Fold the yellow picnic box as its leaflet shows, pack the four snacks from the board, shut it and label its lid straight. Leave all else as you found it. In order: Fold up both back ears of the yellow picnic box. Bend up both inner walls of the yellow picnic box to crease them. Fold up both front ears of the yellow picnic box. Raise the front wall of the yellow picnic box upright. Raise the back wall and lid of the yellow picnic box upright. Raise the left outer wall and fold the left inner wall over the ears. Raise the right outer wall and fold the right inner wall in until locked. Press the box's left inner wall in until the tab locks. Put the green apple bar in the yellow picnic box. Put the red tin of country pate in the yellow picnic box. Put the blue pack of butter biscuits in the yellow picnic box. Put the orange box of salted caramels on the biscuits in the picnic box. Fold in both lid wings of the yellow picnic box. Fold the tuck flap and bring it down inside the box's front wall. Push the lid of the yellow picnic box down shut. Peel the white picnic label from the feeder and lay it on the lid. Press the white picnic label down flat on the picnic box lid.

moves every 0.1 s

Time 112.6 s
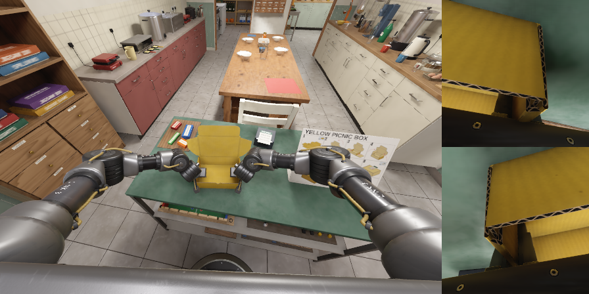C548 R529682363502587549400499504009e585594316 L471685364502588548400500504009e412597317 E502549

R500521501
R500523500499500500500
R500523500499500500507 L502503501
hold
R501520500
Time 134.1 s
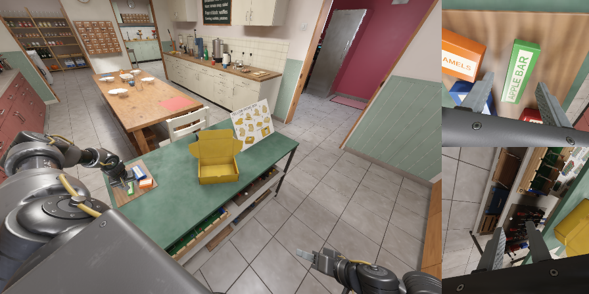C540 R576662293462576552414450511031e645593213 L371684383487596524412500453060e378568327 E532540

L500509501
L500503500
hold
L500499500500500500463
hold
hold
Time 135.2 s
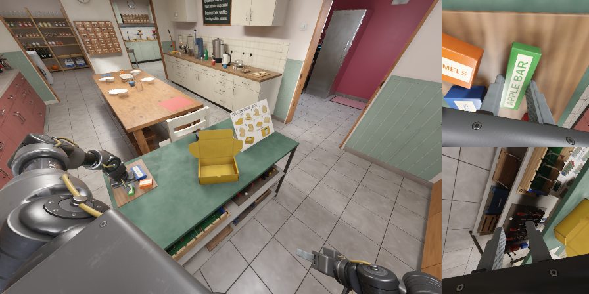C540 R576662293462576552414450511031e645593213 L370686384487596524412500453031e379570328 E532540

L507458501500500499490
L523457505500502498500
L542470508501504496500
L555484512501505495500
L558491514501505495500
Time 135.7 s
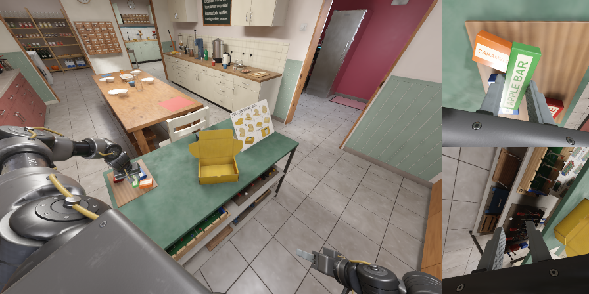C540 R576662294462576553414450511031e645593213 L385670387492596526410504457031e375562325 E532540

L560495515501506494500
L560495514501506494500
L559495513502505495500
L559495512502505495500
L560495513501506494500e519509518
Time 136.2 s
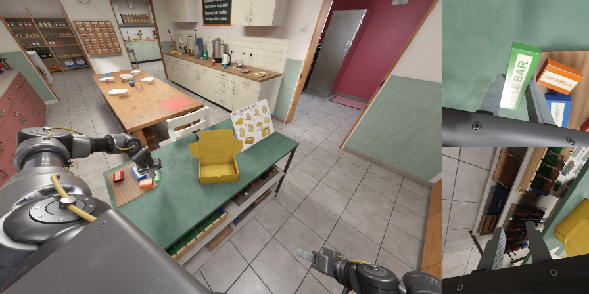C540 R576662293462576552414450511031e645593213 L414668393503596529407514466031e382567332 E532540

L560495513501506494500
L559495513501505495500
L558495512502505495500
L559495513502505496500
L558496513501505498500
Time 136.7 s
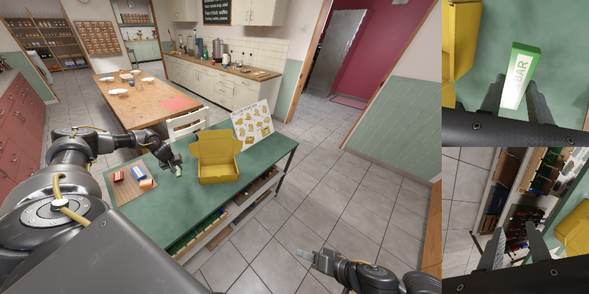C540 R576662293462576552414450511031e645593213 L444666400515594530406523475031e394572341 E532540

L558498513501505499500
L558499513501505501500e543508524
L557500512500504502500e547507523
L557499512500504503500
L556500512500504504500
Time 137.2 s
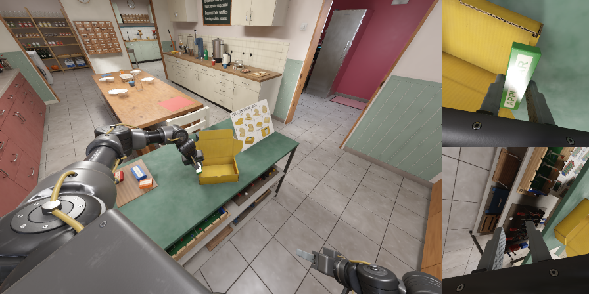C540 R576662293462576552414450511031e645593213 L473665406516594529404521483031e416577352 E532540

L556501513501504505500
L557501513501504505500
L553501511500504505500
L535500507
hold
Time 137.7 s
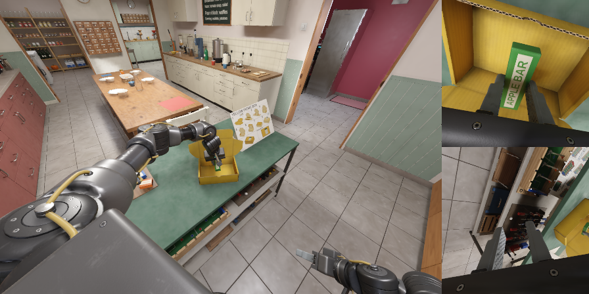C540 R576662293462576552414450511031e645593213 L499666411510595528402514489031e444580358 E532540

L499499500501500500500
hold
L499500500
hold
L501503500500500502500
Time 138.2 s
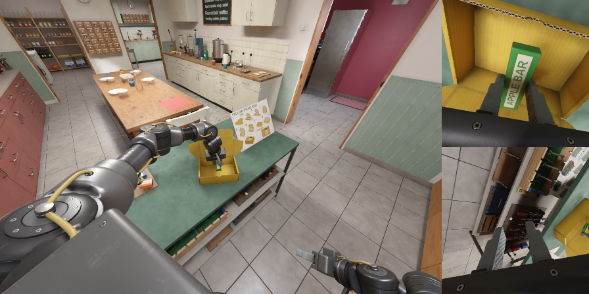C540 R576662293462576552414450511031e645593213 L499666412510595529402514490031e445580358 E532540

L499517500499500508500
L497534501498500513500
L499546502499500511500
L501548503
L500538502
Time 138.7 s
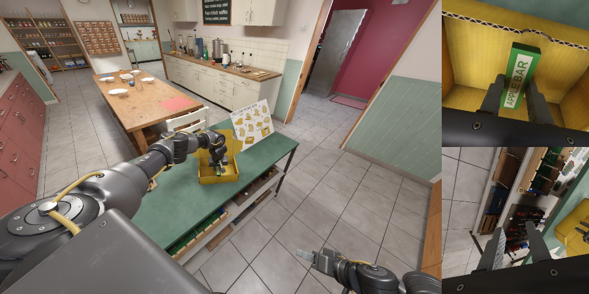C540 R576662293462576552414450511031e645593213 L498682412497596527401500489031e462588354 E532540

L499522501501500500510
L499509501
hold
hold
L501497500
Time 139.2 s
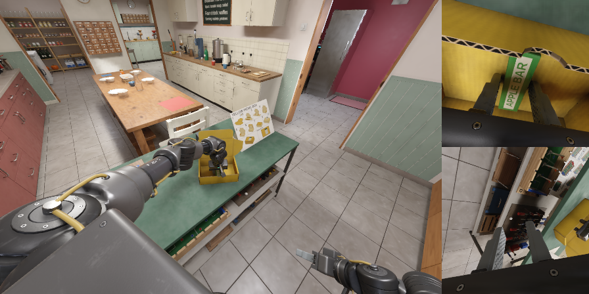C540 R576662293462576552414450511031e645593213 L498688413497596528401500490041e466592352 E532540

L501482498500500497500e478486509
L502465495500500493500
L501455493501500491500
L500454493501499491539
L487462492501498491500
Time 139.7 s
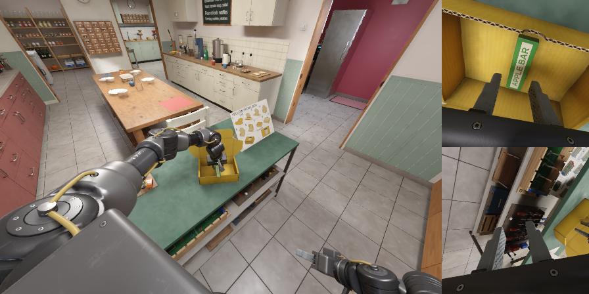C540 R576662293462576552414450511031e645593213 L499673411507595529401510489041e449583357 E532540

L473472491501497492500
L455485490501496495500e441489494
L445493490501495498500
L440497490501495500500
L440498490501495501500
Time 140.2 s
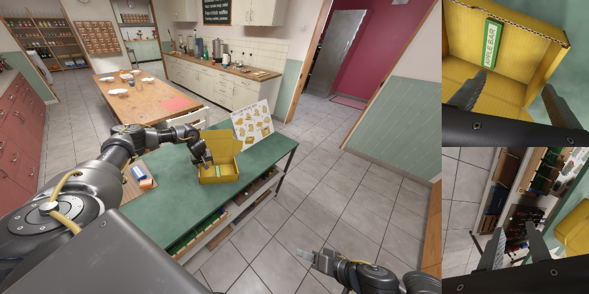C540 R576662293462576552414450511031e645593213 L478665406511594532403518483080e421578354 E532540

L440499491502495502500
L440499492502495502500
L439500493501495502500
L439501494501495502500
L440502495501495503500
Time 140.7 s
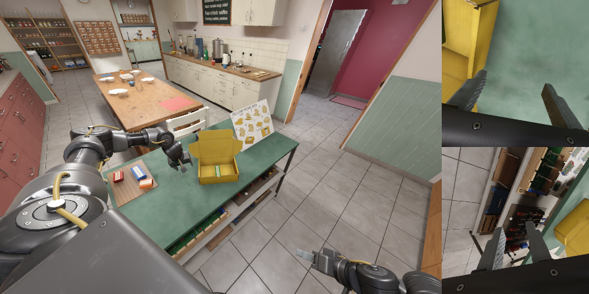C540 R576662293462576552414450511031e645593213 L447664402505593536405515474080e399574344 E532540

L439503496501495503500
L439503498502495503500
L439503498502495504500
L440504498501496504500
L439504498501496504500
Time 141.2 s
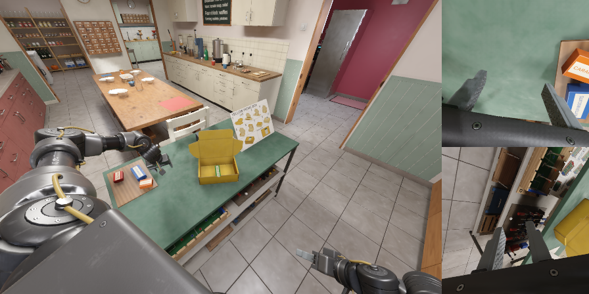C540 R576662293462576552414450511031e645593213 L417666401497593538406510467080e385569334 E532540

L438504498502495504500
L439503498502495503500
L440503498502496503500
L439503498501496504500
L439504498501495504500
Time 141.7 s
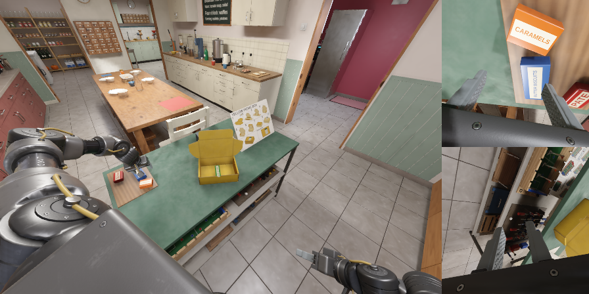C540 R576662293462576552414450511031e645593213 L386668400488591540408505460080e378565328 E532540

L438503498502495504500
L440503498502496503500
L440503498502496503500
L439503498501495504500
L443503498501495504500
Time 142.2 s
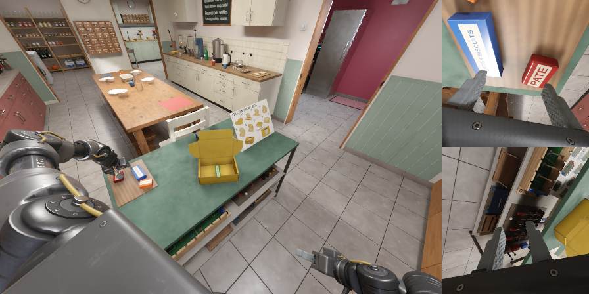C540 R576662293462576552414450511031e645593213 L355670400480589540412501453080e377566326 E532540

L463502499
L486501499501499501500
hold
hold
hold
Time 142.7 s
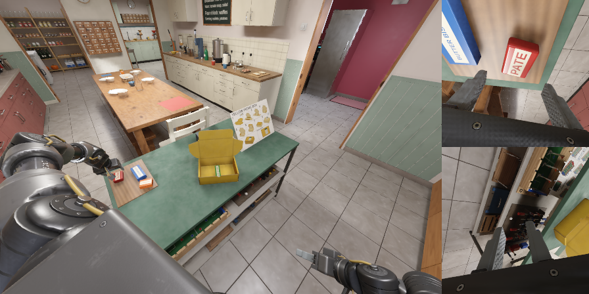C540 R576662293462576552414450511031e645593213 L346670399477588541413500451080e377568326 E532540

L498513503500502500500
L496525506500503500500
L496532508500503500500
L496528508
L498523505
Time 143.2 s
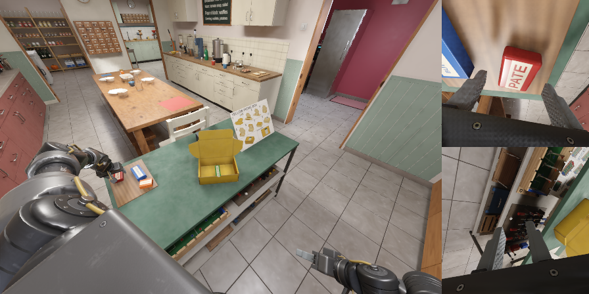C540 R576662293462576552414450511031e645593213 L344681402479588541411500454080e384581329 E532540

L499516503
L499508501
hold
hold
L500500500500501500463
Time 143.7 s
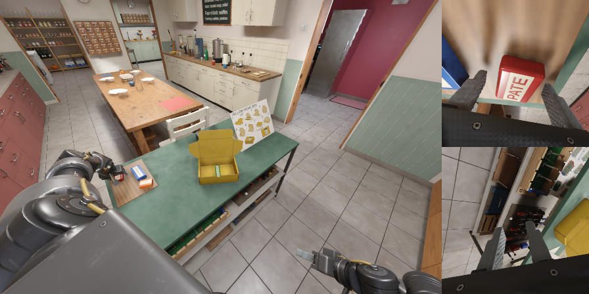C540 R576662293462576552414450511031e645593213 L344686403478588542411500454080e388588330 E532540

hold
hold
hold
hold
hold
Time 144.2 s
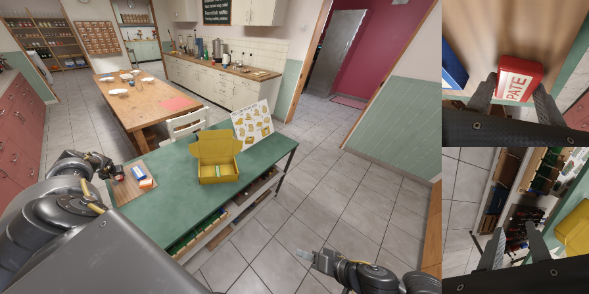C540 R576662293462576552414450511031e645593213 L344686403479588542411500454051e388588330 E532540

L501496500
L503477501
L508458501
L524456499500501498500
L545469498501503497500
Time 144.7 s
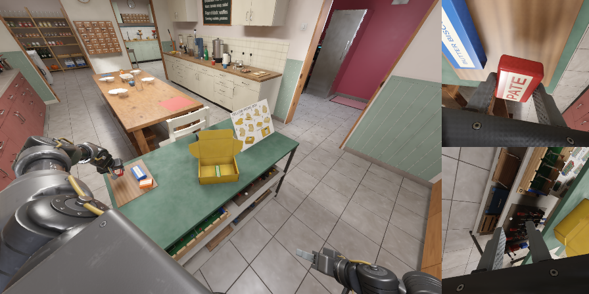C540 R576662293462576553414450511031e645593213 L350672403480588542411501455051e380572328 E532540

L557484500501504496500
L561492501501505495500
L562496501501505495500
L562497501501504495500
L562496500501504495500
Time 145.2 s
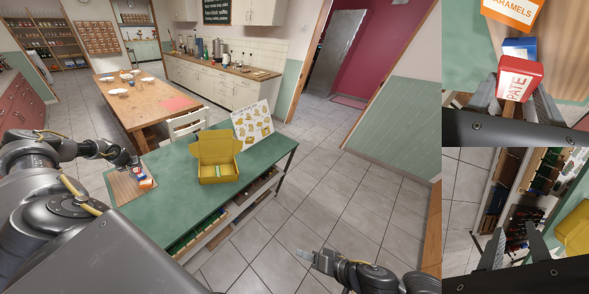C540 R576662293462576552414450511031e645593213 L380668403490589545408509462051e377565326 E532540

L562495500501504496500
L562496500501504496500
L562497501501504495500
L561496501501505495500e511505512
L561496499501505496500e513507513
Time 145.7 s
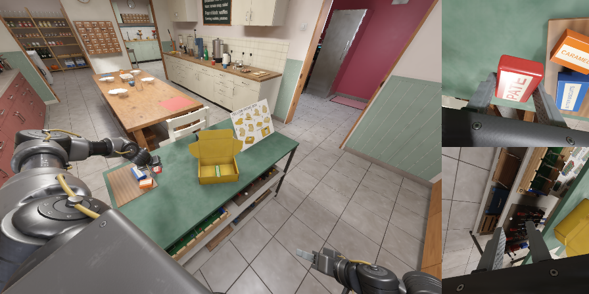C540 R576662293462576552414450511031e645592213 L411666403500588547406516469051e380567329 E532540

L562495500501504496500
L561497499501504496500
L560496501501504496500
L561496501501504496500
L561496502501504497500
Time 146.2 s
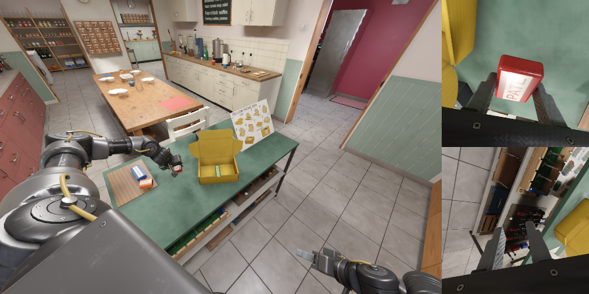C540 R576662293462576552414450511031e645593213 L442664403509587548406523476051e389573337 E532540

L561497504501504498500
L560498506500504500500e537513523
L560499508500503501500
L559499510500503502500
L559500510500503503500
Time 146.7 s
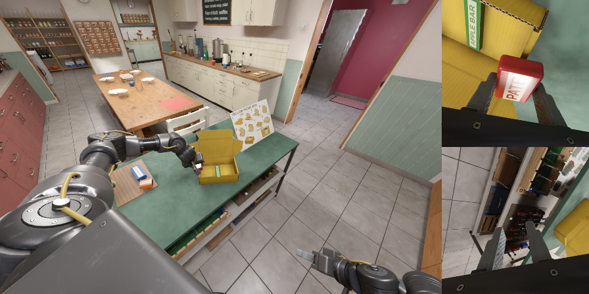C540 R576662293462576552414450511031e645593213 L472664407511587548404522482051e408581347 E532540

L559500511501503503500
L558501511501503504500
L558501512500503504500
L559500512500503504500e564503512
L559500511500503504500e565501508
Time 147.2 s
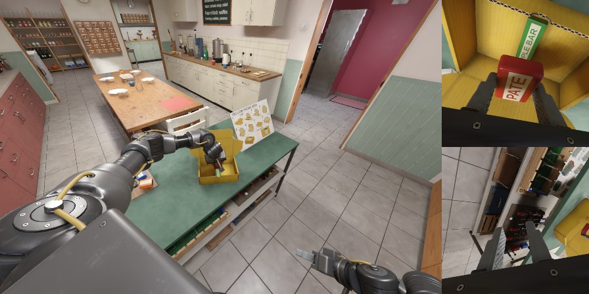C540 R576662293462576552414450511031e645593213 L501665413508588548402516487051e437586355 E532540

L555500510501503503500e563498505
L535500506501502502500e540499501
L513499503
hold
hold
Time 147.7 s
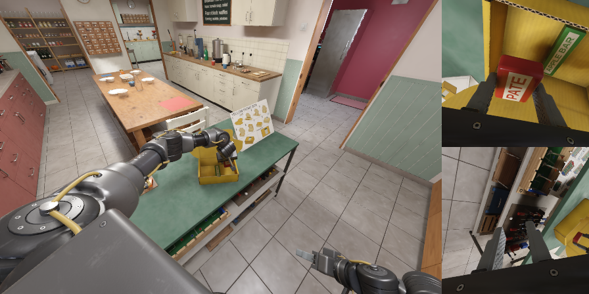C540 R576662293462576552414450511031e645593213 L513665415507587548401514489051e455586356 E532540

hold
L500517501499500507500
L499535502498499514500
L500549501498499512500
L501548502500500506500
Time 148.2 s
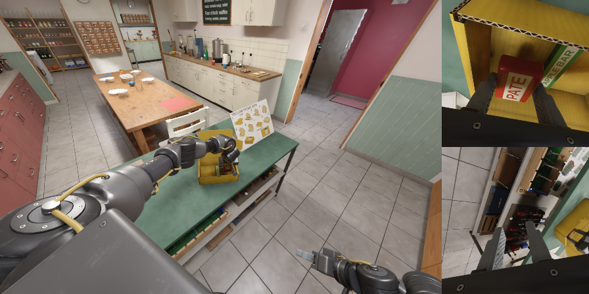C540 R576662293462576552414450511031e645593213 L513679416495589546401500488051e467590353 E532540

L499537502
L499521501501500500510
L498509500500500500509
L500503500
L500502500500500500500
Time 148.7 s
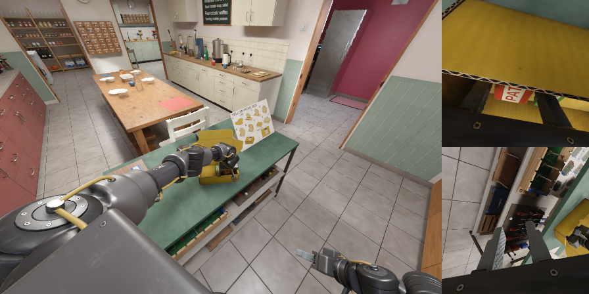C540 R576662293462576553414450511031e645593213 L513687416494588546401499489060e475596348 E532540

L501498500
L501483498501500496500
L502466496501500493500e462482517
L501454494501500491500
L500455493500500491523
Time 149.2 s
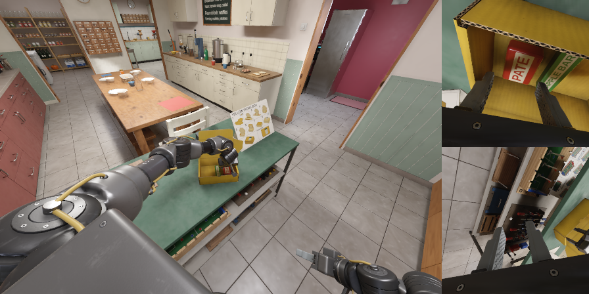C540 R576662293462576552414450511031e645593213 L514674414503588548401509489060e463591353 E532540

L487462492500498491500
L472473491500497491500
L455485490499496494500
L445494489498495497500e445494496
L440498489498494499500e448492494
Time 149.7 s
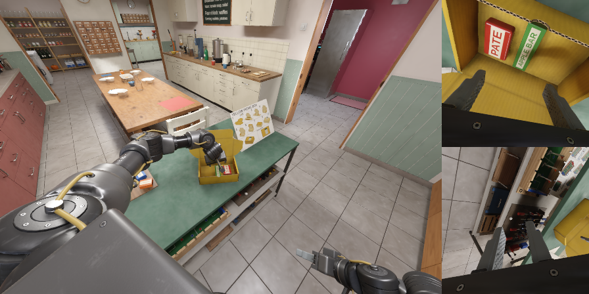C540 R576662293462576552414450511031e645593213 L496664410508588547403519482083e437586355 E532540

L440500489498494500500
L441499489497494500500
L441499490497494500500
L439499490498494500500
L440500492498494500500
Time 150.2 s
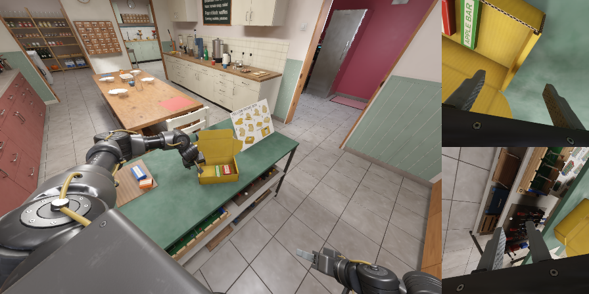C540 R576662293462576552414450511031e645593213 L465664405504589545406518472083e412582349 E532540

L439501494497493501500
L439502496497493502500e467485485
L440502498498492502500e471486485
L440503500498492502500e475487486
L439504502497491503500
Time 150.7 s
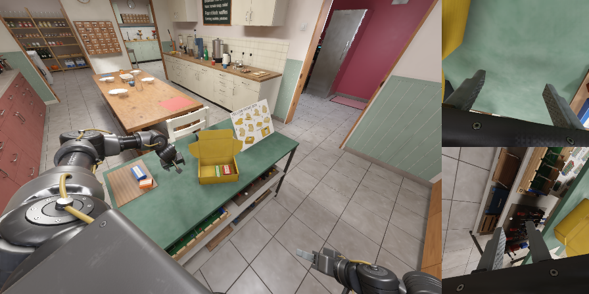C540 R576662293462576552414450511031e645593213 L435665404495591541410514459083e395575341 E532540

L439505504497491503500
L439506504497491503500
L440505504498491503500
L440505504498491503500
L440505504497491503500
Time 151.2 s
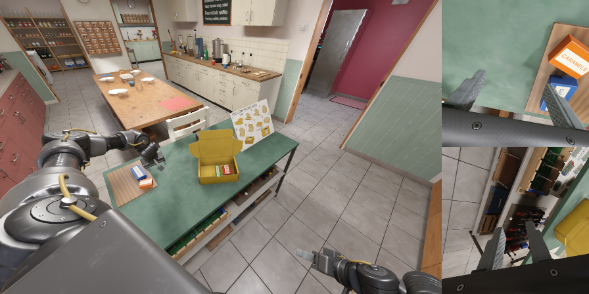C540 R576662293462576552414450511031e645593213 L404668406485592535417507445083e388572336 E532540

L438505504497491504500
L439505504498491504500
L440505504498491503500
L444504504498492503500
L463502502498494502500
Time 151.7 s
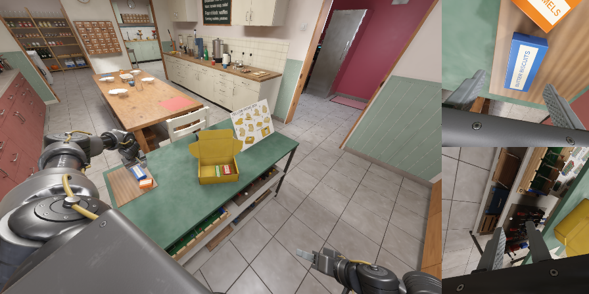C540 R576662293462576552414450511031e645593213 L375670408475593528426500433083e388574336 E532540

L486501501
L500500500
hold
hold
hold
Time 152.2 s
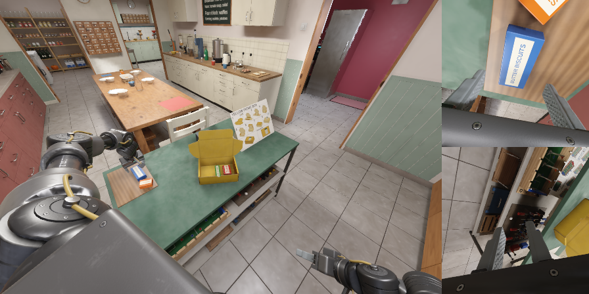C540 R576662293462576552414450511031e645593213 L373670408474593527427500432083e389575336 E532540

L497513502
L496525504
L496531505500499500500e523522510
L496528505
L497522504
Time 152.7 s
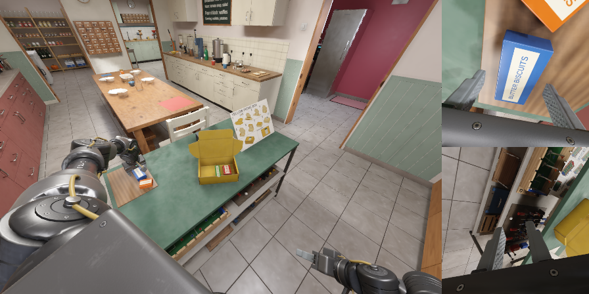C540 R576662293462576552414450511031e645593213 L372682410474593527427500431083e397583340 E532540

L497517501
L498509500
L499503500
hold
L500500500500500501463
hold
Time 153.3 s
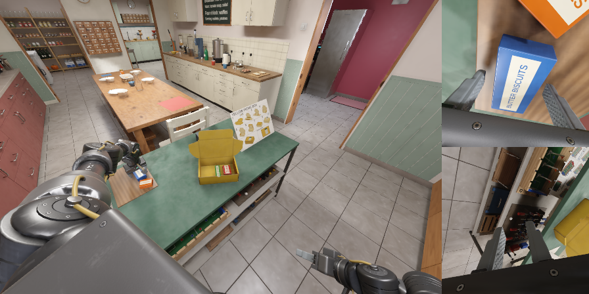C540 R576662293462576552414450511031e645593213 L371686411474593527427500431083e402588341 E532540

hold
L500499500
hold
hold
L500496500
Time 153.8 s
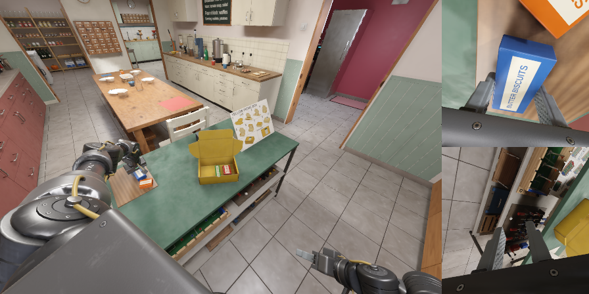C540 R576662293462576552414450511031e645593213 L371686411474593527427499431053e402588341 E532540

L502478500
L506460499501501499500
L521457498501503498490
L539468496501506496500
L552481495502508495500
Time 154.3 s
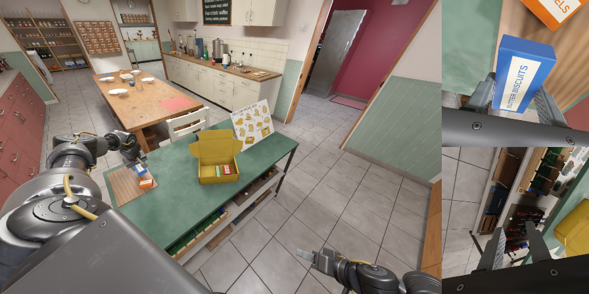C540 R576662294462576553414450511031e646593213 L379671410477593529425502434053e390575338 E532540

L557490495502509495500
L559495494502510494500
L558496494501510494500e500495501
L557495494502509494500
L558495494502509495500
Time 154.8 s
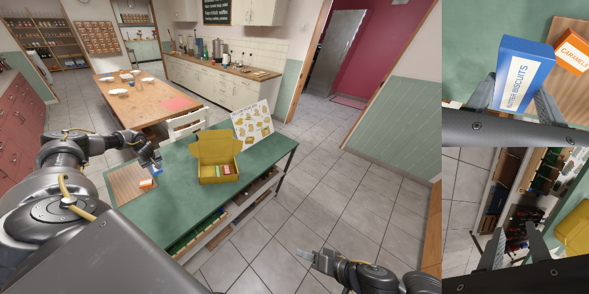C540 R576662293462576552414450511031e645593213 L407668407491593535416511447053e388572336 E532540

L558495494502509495500
L559495494502509495500
L558495495502509495500
L557495495502509495500
L557495497501509496500e517506512
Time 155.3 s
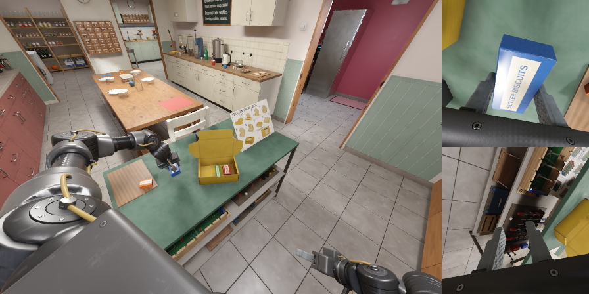C540 R576662293462576552414450511031e645593213 L436665404504592539410520461053e392575339 E532540

L557496498501510497500e523507515
L557498502501510499500
L556499505501509501500
L555500508501509503500
L554500511501510505500
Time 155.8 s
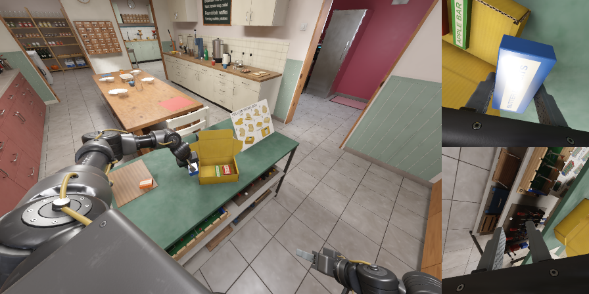C540 R576662293462576552414450511031e645593213 L465665405511592539405521477053e408580347 E532540

L553501513501510506500
L550501513501509507500
L532500508
L514499503501502502500
hold
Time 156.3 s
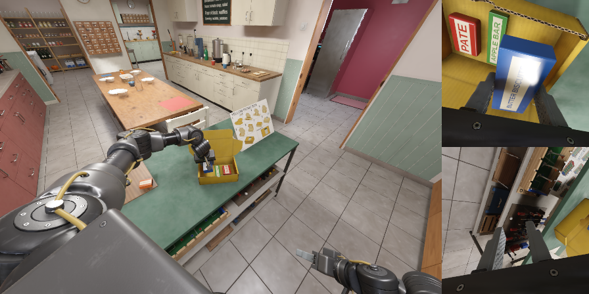C540 R576662293462576552414450511031e644593213 L483665410508592539402513488053e426583354 E532540

hold
hold
hold
hold
L501500500
